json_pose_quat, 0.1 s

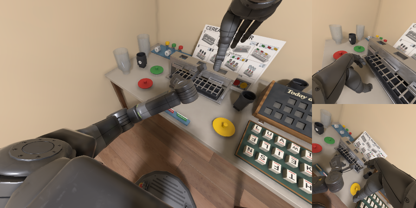R 436 13 383, 0 0 -100, 100 0 0, 96, tips 15 -12 123, 21 106 124, 4 106 125, -13 107 122, -28 104 102. L 594 116 114, 65 -23 -72, -41 -91 -7, 62, tips 15 -7 124, 24 -86 125, 6 -84 125, -10 -41 66, -21 -39 60. Base. Head 26 48. Camera 105 35 546, 54 29 -79, 43 -90 -4
{"right": {"position": [0.436, 0.013, 0.383], "rotation": [0.001, 0.707, 0.707, 0.001], "gripper": 0.096, "thumb": [0.015, -0.012, 0.123], "index": [0.021, 0.106, 0.124], "middle": [0.004, 0.106, 0.125], "ring": [-0.013, 0.107, 0.122], "little": [-0.028, 0.104, 0.102]}, "left": {"position": [0.594, 0.116, 0.114], "rotation": [0.045, 0.905, -0.206, 0.370], "gripper": 0.062, "thumb": [0.015, -0.007, 0.124], "index": [0.024, -0.086, 0.125], "middle": [0.006, -0.084, 0.125], "ring": [-0.010, -0.041, 0.066], "little": [-0.021, -0.039, 0.060]}, "base": [0.000, 0.000, 0.000], "head": [0.449, 0.832]}

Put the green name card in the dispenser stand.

{"right": {"rotation": [0.001, 0.707, 0.707, 0.000]}, "left": {"position": [0.561, 0.106, 0.121], "rotation": [0.034, 0.893, -0.284, 0.347], "gripper": 0.040, "thumb": [0.015, -0.019, 0.124], "index": [0.024, -0.073, 0.125], "middle": [0.006, -0.072, 0.125]}}
